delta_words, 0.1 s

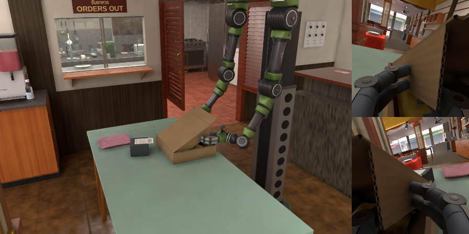R 33 679 1754, -81 -3 -59, -59 17 79, 0, tips 0 -10 145, 12 6 146, -12 7 146. L 139 680 1501, -99 -2 -16, -16 -18 97, 0, tips 0 10 145, 12 -7 146, -12 -7 146. Base. Camera 805, -1 34 94, 100 2 0

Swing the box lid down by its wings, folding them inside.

R right 1 down 7 near 1 ccw 1 tipleft 2t500507497i500494498m500493497 L down 5 away 2 tipnear 1 cw 1 tipleft 1t500492496i500508497m500510496 B500500500
